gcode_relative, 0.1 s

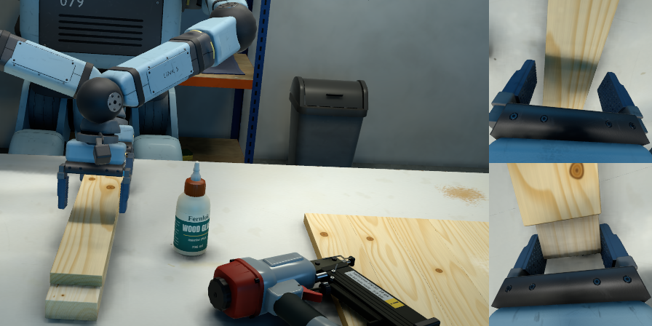R 581 26 786, 50 -4 -87, -9 -100 0, 74. L 815 7 837, 26 -2 -97, -9 -100 0, 90. Camera 2093 27 1420, -92 17 -36, 14 99 10

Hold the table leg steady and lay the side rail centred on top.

T1 G91 G1 X0.0 Y0.0 Z0.0 A-0.1 B0.0 C0.1 S94.0
T2 G91 G1 X-1.0 Y0.5 Z18.8
